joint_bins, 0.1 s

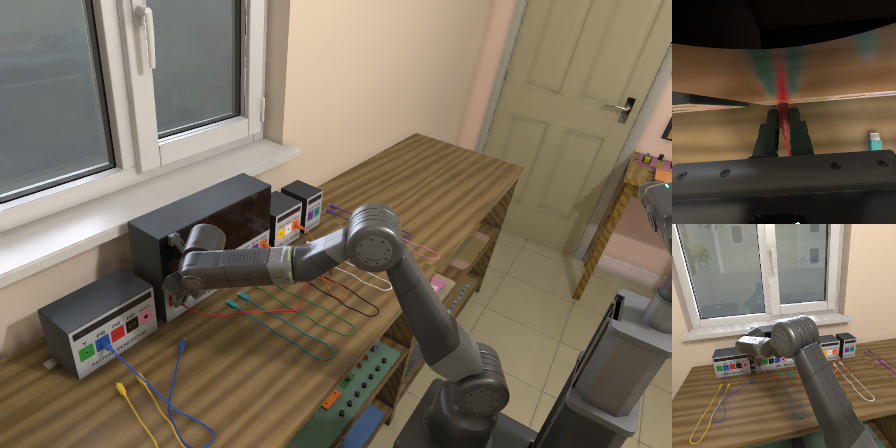R joints -29 47 57 -15 55 36, 730 250 71, 43 0 -90, 0 -100 0, 10. Torso joints 282. Base. Camera 6 811 851, 42 -74 -52, -83 -55 11

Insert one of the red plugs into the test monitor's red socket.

128 128 127 128 129 127 50 128 128 128 128
